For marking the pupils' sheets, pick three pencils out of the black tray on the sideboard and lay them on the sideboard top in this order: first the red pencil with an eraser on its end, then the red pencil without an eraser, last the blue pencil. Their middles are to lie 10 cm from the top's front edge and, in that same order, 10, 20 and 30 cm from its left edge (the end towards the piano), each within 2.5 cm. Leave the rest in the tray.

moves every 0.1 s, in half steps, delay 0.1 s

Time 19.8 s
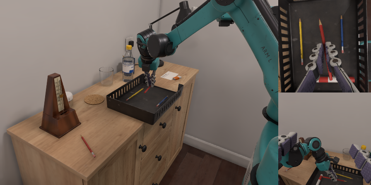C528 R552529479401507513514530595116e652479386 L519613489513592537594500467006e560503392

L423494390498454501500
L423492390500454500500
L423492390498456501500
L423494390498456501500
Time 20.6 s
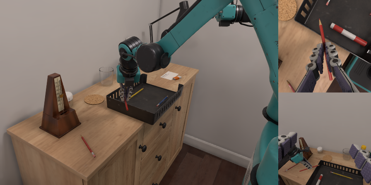C528 R552529479401507513514529595116e652479386 L491613450492592538597499523006e556492373

L430536402501456502500
L439548411500460500500
L451560430498466501500
L464566448498474501500
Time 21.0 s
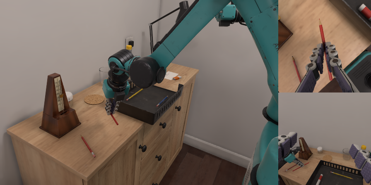C528 R552529479401507513514529595116e652479386 L479620433482592535588499547006e550493369

L479564468498484501500
L489556481
L496542491
L500530496
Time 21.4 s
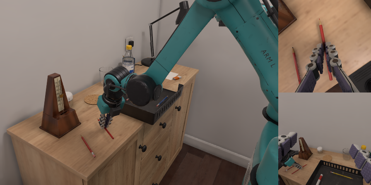C528 R552529479401507513514529594116e652479386 L475631427478592533583500555006e543500371

L501516497
hold
hold
hold
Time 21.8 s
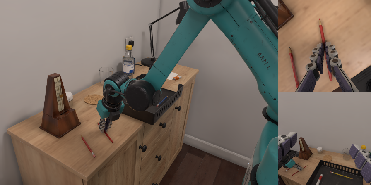C528 R552529479401507513514529595116e652479385 L475635427478592532583500555006e540503372

hold
hold
hold
L503498501
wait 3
L502496499500500500517
hold
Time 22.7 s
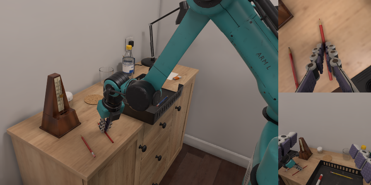C528 R552529479401507513514529594116e652479386 L475635427478592532583500555006e540503372

hold
hold
L502494499
L502476499
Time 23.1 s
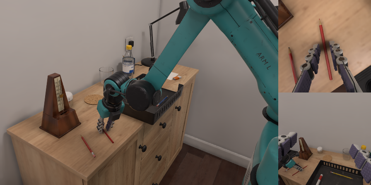C528 R552529479401507513514529594116e652479386 L475635427478592532583500555023e541503372

L506452504500502500500
L519424518500512500500
L534408533500526500500
L552412554500534500500
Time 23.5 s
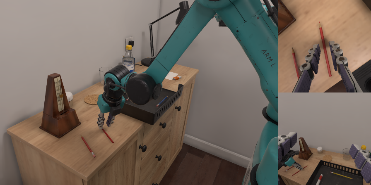C528 R552529479401507513514529595116e652479386 L476626429480592533586500552023e547496369

L567426569500538500500
L580448583500540500500
L585464589501542502500
L589478592501542502500
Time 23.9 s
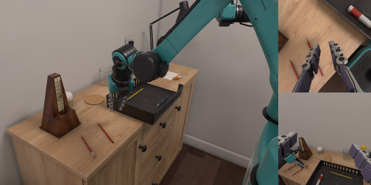C528 R552529479401507513514529595116e652479386 L487615440487593536594500533023e554491369

L591488591502540499500
L591494593501540497500
L591496591501540497500
L589496592500540500500
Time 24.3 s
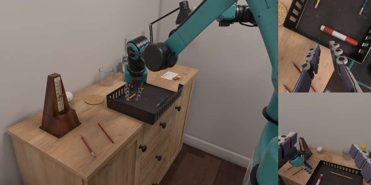C528 R552529479401507513514529594116e652479386 L502612456496593538600501509023e559491375

L589498592500540500500
L591500591500540500500
L591506591502540499500
L588512590502540499500
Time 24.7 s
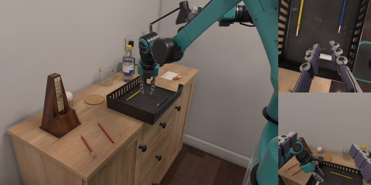C528 R552529479401507513514530594116e652479385 L520613476507593536598501480023e563495385

L584522587502540499500
L574536574499538498500
L562548560499534498500
L538550538502524499500
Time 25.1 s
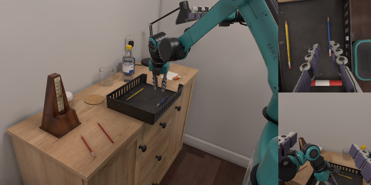C528 R552529480401507513514530594116e652479385 L534617490515593534592500460023e565501393

L521542519502514499500
L508524503
hold
hold
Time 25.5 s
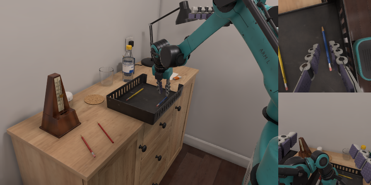C528 R552529480401507513514530594116e652479385 L539625495519593532586500450023e564508399

hold
hold
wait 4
L500512496
L500526496
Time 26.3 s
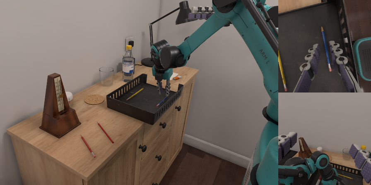C528 R552529480401507513514530594116e652479386 L539625495519593532586500450023e564508399

L498536496
L498534496
L498526496
L501520497
